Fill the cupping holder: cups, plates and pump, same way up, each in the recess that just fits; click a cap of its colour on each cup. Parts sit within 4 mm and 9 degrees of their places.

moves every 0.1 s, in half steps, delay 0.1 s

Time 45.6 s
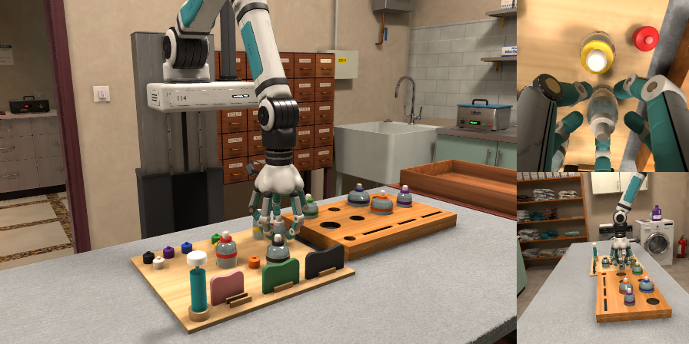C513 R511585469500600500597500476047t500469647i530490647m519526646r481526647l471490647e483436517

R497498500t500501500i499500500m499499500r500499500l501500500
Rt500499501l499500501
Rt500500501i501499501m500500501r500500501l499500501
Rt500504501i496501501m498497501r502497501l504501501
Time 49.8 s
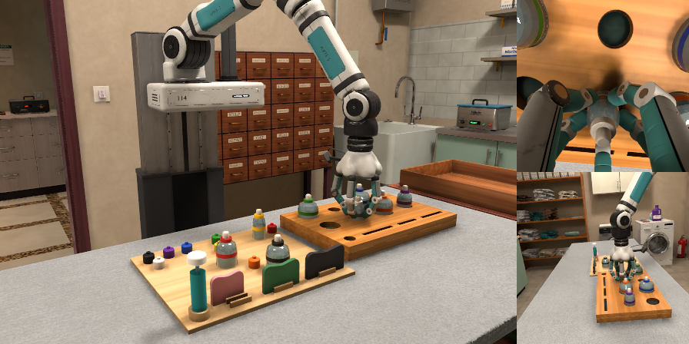C513 R559582495500600500597500476030t500478646i521493646m514519646r487519646l479493646e507441535

Rt500499500i501500500m500501500r500501500l499500500
R497500503m500501500r500501500
Rt500499499i501500499m500501499l499500499
Rm501501500r499501500
Rt500495500i505498500m503504500r497504500l496498500
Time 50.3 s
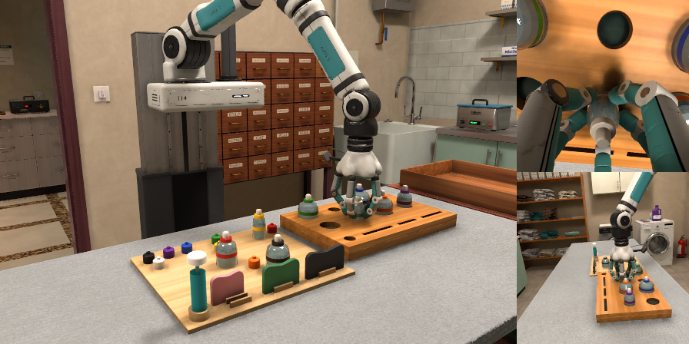C513 R559582495500600500597500476034t500476646i523493646m514520646r485520647l477492646e507441535

R497498500t500495500m503504500l495498500
hold
Rt500498500m501501500
hold
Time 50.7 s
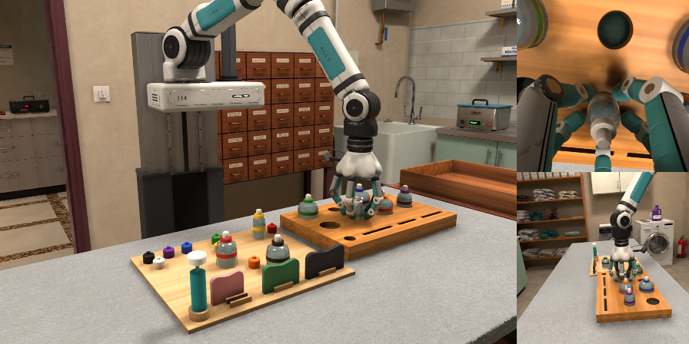C513 R559582495500600500597500476043t500471646i528491646m517524646r483524647l472491646e507441535

hold
R497478500t500502501i498501501m499498501r501498500l502501501
R496456501t500503499i495502498m498496499r504495498l504502499
R484432498t500501500i499500500m500500501r501499500l500500501
R469420494m500499500l501500500
